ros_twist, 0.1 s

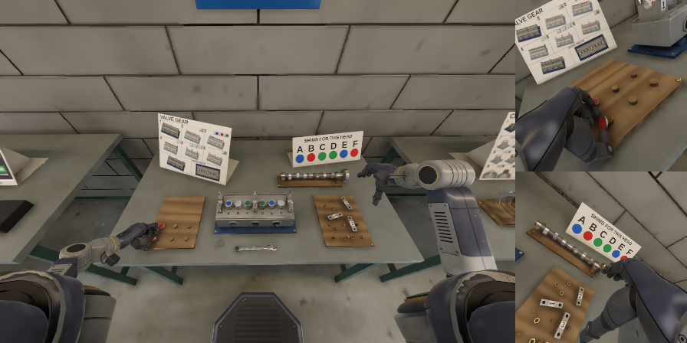R 467 -390 248, 0 0 -100, 100 0 0, 96, tips 15 -12 123, 21 106 124, 4 106 125, -13 107 122, -28 104 102. L 372 433 12, 9 -32 -94, -94 29 -18, 13, tips 17 -26 106, 17 -66 108, 7 -43 74, -10 -40 67, -21 -39 59. Base. Head 0 49. Camera 110 0 741, 66 0 -75, 0 -100 0

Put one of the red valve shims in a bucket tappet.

right_twist: {linear: {x: 0.000, y: 0.000, z: 0.000}, angular: {x: 0.00, y: 0.00, z: 0.00}}
right_gripper: {position: 0.096}
right_thumb: {thumb_x: 0.000, thumb_y: 0.000, thumb_z: 0.000}
right_index: {index_x: 0.000, index_y: 0.000, index_z: 0.000}
right_middle: {middle_x: 0.000, middle_y: 0.000, middle_z: 0.000}
right_ring: {ring_x: 0.000, ring_y: 0.000, ring_z: 0.000}
right_little: {little_x: 0.000, little_y: 0.000, little_z: 0.000}
left_twist: {linear: {x: 0.000, y: 0.000, z: 0.000}, angular: {x: 0.00, y: 0.00, z: 0.00}}
left_gripper: {position: 0.009}
left_thumb: {thumb_x: 0.000, thumb_y: 0.000, thumb_z: 0.000}
left_index: {index_x: 0.002, index_y: 0.012, index_z: 0.001}
left_middle: {middle_x: 0.000, middle_y: 0.000, middle_z: 0.000}
left_ring: {ring_x: 0.000, ring_y: 0.000, ring_z: 0.000}
left_little: {little_x: 0.000, little_y: 0.000, little_z: 0.000}
cmd_vel: {linear: {x: 0.000, y: 0.000}, angular: {z: 0.00}}
head: {pan: 0.00, tilt: 0.00}
